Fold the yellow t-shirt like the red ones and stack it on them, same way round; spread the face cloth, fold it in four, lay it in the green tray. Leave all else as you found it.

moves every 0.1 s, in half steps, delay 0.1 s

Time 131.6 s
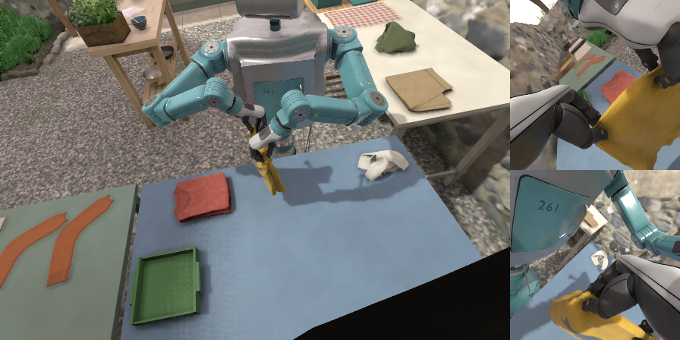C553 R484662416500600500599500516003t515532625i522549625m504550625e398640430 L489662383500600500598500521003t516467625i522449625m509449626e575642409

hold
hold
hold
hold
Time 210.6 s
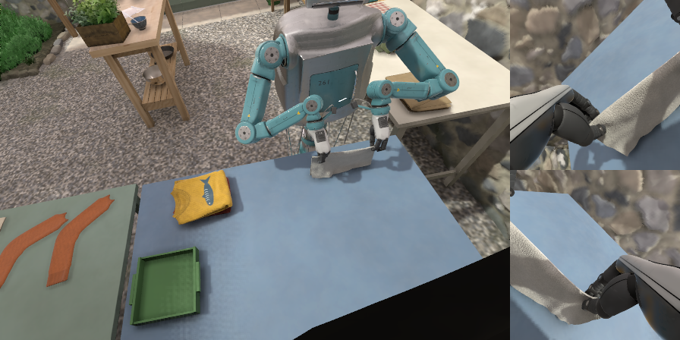C553 R544702409500600504516504401001t515532625i521548625m507549626e474684436 L598703420499600504484496599001t517459623i521442625m504443625e664668462

hold
hold
hold
hold
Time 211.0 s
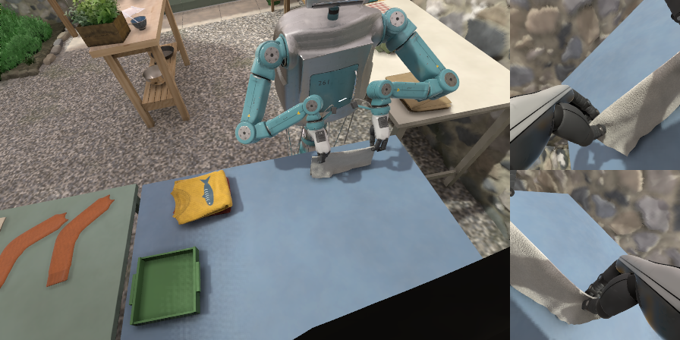C553 R544702409500600504516504401001t515532625i521548625m507549626e474684436 L598703420499600504484496599001t517459623i521442625m504443625e664668462

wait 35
R503496492505500502500 L501494493503502501500
R506492481508500503500 L503488483505502502500
R506494472510500502500 L504492473508500503500
R506500468513500503500 L504498469513500503500
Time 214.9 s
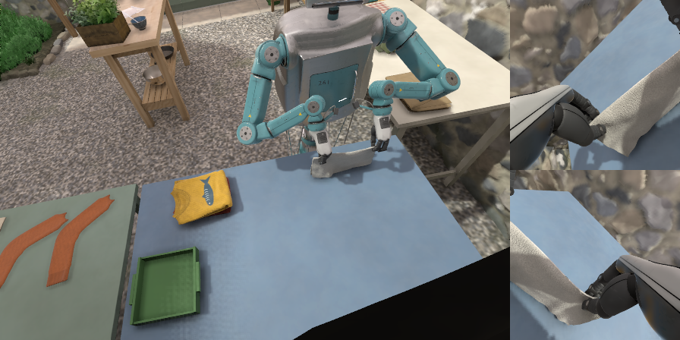C553 R545702406498600508516508402001t515532625i521548625m507549626e476684434 L599701417499600507485493599001t517459623i521442625m504443625e664667461

R505504466514500502500 L504504464514500502500
R504510464514500502500 L506510463513500503500
R506516463514500502500 L506516463513500503500
R507520465513500503500 L506520463513500503500e493490486
